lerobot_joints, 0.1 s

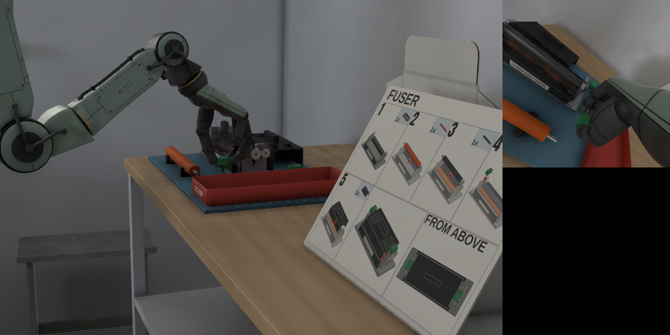R joints -6 4 121 -6 -89 9, 567 46 71, 0 0 -100, 100 -9 -1, 23, tips 20 35 148, 31 77 150, 7 77 150, -13 51 68. Torso joints 646. Base. Camera -44 -1432 411, 41 89 -22, 91 -42 1
{"j1.pos": -5.8, "j2.pos": 3.6, "j3.pos": 121.2, "j4.pos": -6.4, "j5.pos": -88.7, "j6.pos": 8.9, "grip.pos": 20, "thumb_x.pos": 19.6, "thumb_y.pos": 34.8, "thumb_z.pos": 148.0, "index_x.pos": 30.9, "index_y.pos": 77.4, "index_z.pos": 149.9, "middle_x.pos": 7.4, "middle_y.pos": 77.4, "middle_z.pos": 149.8, "ring_x.pos": -13.3, "ring_y.pos": 51.0, "ring_z.pos": 67.7, "t1.pos": 645.9, "forward.pos": 0.0, "left.pos": 0.0, "turn_left.pos": 0.0}

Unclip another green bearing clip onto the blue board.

{"j1.pos": -5.8, "j2.pos": 1.9, "j3.pos": 119.0, "j4.pos": -6.6, "j5.pos": -84.6, "j6.pos": 9.4, "grip.pos": 8, "thumb_x.pos": 22.8, "thumb_y.pos": 67.4, "thumb_z.pos": 135.3, "index_x.pos": 28.0, "index_y.pos": 59.7, "index_z.pos": 144.0, "middle_x.pos": 7.1, "middle_y.pos": 59.6, "middle_z.pos": 141.7, "ring_x.pos": -13.3, "ring_y.pos": 50.5, "ring_z.pos": 68.0, "t1.pos": 646.0, "forward.pos": 0.3, "left.pos": 0.0, "turn_left.pos": 0.0}
